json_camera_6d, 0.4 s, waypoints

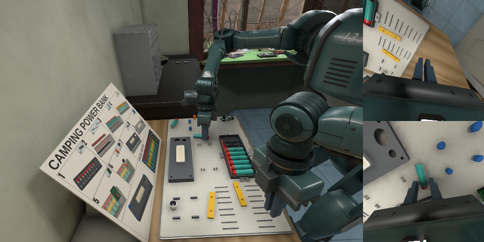R 96 55 806, 6 85 52, 22 -52 83, 28. L 182 172 394, 6 85 52, 33 47 -82, 6. Base. Camera 499, -5 -85 -52
{"right": {"position": [0.096, 0.055, 0.806], "rotation": [-0.974, -0.066, 0.215, 0.217, -0.521, 0.825], "gripper": 0.028}, "left": {"position": [0.182, 0.172, 0.394], "rotation": [0.941, -0.222, 0.257, 0.334, 0.471, -0.816], "gripper": 0.006}, "base": [0.000, 0.000, 0.000]}

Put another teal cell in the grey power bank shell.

{"right": {"position": [0.096, 0.055, 0.805], "rotation": [-0.974, -0.066, 0.215, 0.218, -0.520, 0.826], "gripper": 0.000}, "left": {"position": [0.182, 0.172, 0.394], "rotation": [0.941, -0.222, 0.257, 0.334, 0.471, -0.816], "gripper": 0.008}, "base": [0.000, 0.000, 0.000]}
